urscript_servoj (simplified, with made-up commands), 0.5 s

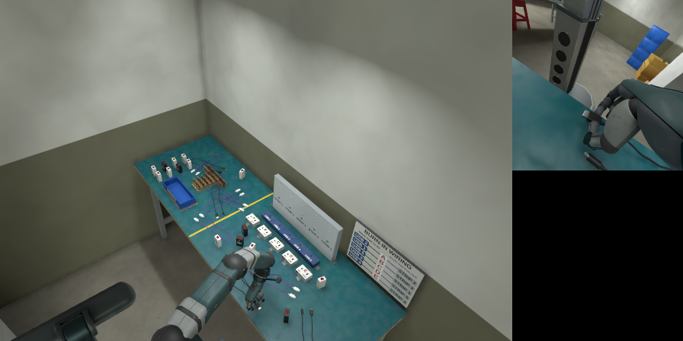R joints 75 86 55 78 -156, 154 -455 40, -26 2 -97, 7 100 0, 7, tips 17 28 106, 19 55 108, 7 45 66. Torso joints 819. Base. Camera -468 156 1617, 55 -53 -65, -68 -73 1
servoj([1.3072, 1.4965, 0.9663, 1.3689, -2.7251])
rq_move(237)
set_thumb([0.017, 0.028, 0.106])
set_index([0.019, 0.055, 0.108])
set_middle([0.007, 0.045, 0.066])
set_torso([0.819])
set_base([0.000, 0.000, 0.0000])

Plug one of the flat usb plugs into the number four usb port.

servoj([1.3048, 1.2186, 1.2081, 1.3898, -2.6810])
rq_move(255)
set_thumb([0.017, 0.031, 0.104])
set_index([0.020, 0.050, 0.106])
set_middle([0.007, 0.044, 0.065])
set_base([0.000, 0.000, 0.0003])
